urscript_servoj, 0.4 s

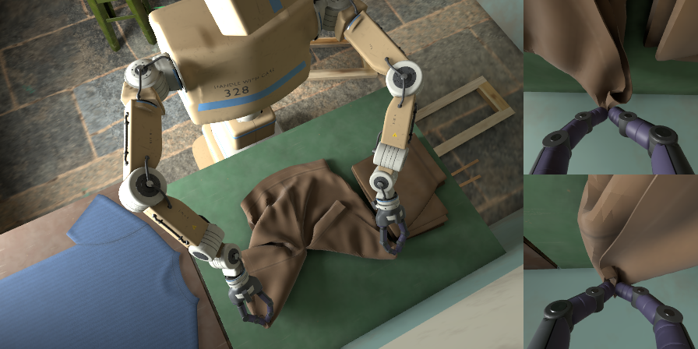R joints 95 27 -124 68 -17 -20 42, 696 -268 81, 80 8 -59, -4 100 8, 0, tips 0 -3 145, 0 12 146. L joints 95 15 -123 64 -24 -24 49, 695 182 80, 80 -8 -59, 5 100 -8, 0, tips 0 6 147, 0 -11 148. Torso joints 449. Base. Camera 635 -254 1159, -29 15 -94, 44 90 1
servoj([1.6651, 0.4715, -2.1722, 1.1857, -0.3033, -0.3446, 0.7285]) # right
rq_move(255) # right
set_thumb([0.000, -0.003, 0.145]) # right
set_index([0.000, 0.012, 0.146]) # right
servoj([1.6525, 0.2612, -2.1462, 1.1198, -0.4180, -0.4180, 0.8588]) # left
rq_move(255) # left
set_thumb([0.000, 0.006, 0.147]) # left
set_index([0.000, -0.011, 0.148]) # left
set_torso([0.449])
set_base([0.000, 0.000, 0.0000])

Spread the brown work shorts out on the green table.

servoj([1.6645, 0.4725, -2.1737, 1.1894, -0.2945, -0.3556, 0.7258]) # right
set_thumb([0.000, 0.019, 0.131]) # right
set_index([0.000, -0.024, 0.124]) # right
servoj([1.6505, 0.2646, -2.1359, 1.1207, -0.4163, -0.4271, 0.8461]) # left
set_thumb([0.000, -0.009, 0.140]) # left
set_index([0.000, 0.012, 0.137]) # left
set_torso([0.446])
set_base([0.000, 0.000, 0.0005])
